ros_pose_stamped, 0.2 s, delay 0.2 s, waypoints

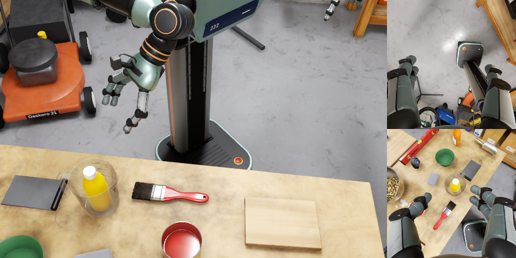R 344 -535 355, -8 -62 -78, -99 11 2, 74, tips 0 -48 146, 12 44 147, -12 44 147. L 314 326 258, 0 0 -100, 0 -100 0, 126, tips 0 75 145, 12 -74 147, -12 -74 147. Camera 884 -741 969, -50 39 -77, 61 79 0
right_pose: {position: {x: 0.3444, y: -0.5351, z: 0.3549}, orientation: {x: 0.633, y: -0.701, z: 0.213, w: 0.250}}
right_gripper: {position: 0.0740}
right_thumb: {thumb_x: 0.0000, thumb_y: -0.0476, thumb_z: 0.1457}
right_index: {index_x: 0.0115, index_y: 0.0435, index_z: 0.1466}
right_middle: {middle_x: -0.0115, middle_y: 0.0435, middle_z: 0.1466}
left_pose: {position: {x: 0.3145, y: 0.3265, z: 0.2580}, orientation: {x: 1.000, y: 0.000, z: 0.000, w: 0.000}}
left_gripper: {position: 0.1261}
left_thumb: {thumb_x: 0.0000, thumb_y: 0.0752, thumb_z: 0.1454}
left_index: {index_x: 0.0115, index_y: -0.0741, index_z: 0.1465}
left_middle: {middle_x: -0.0115, middle_y: -0.0741, middle_z: 0.1465}

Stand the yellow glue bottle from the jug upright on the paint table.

right_pose: {position: {x: 0.3324, y: -0.6038, z: 0.2532}, orientation: {x: 0.408, y: -0.838, z: 0.158, w: 0.326}}
right_gripper: {position: 0.0739}
right_thumb: {thumb_x: 0.0000, thumb_y: -0.0466, thumb_z: 0.1457}
right_index: {index_x: 0.0115, index_y: 0.0455, index_z: 0.1466}
right_middle: {middle_x: -0.0115, middle_y: 0.0455, middle_z: 0.1466}
left_pose: {position: {x: 0.3134, y: 0.3260, z: 0.2583}, orientation: {x: 1.000, y: 0.000, z: 0.000, w: 0.000}}
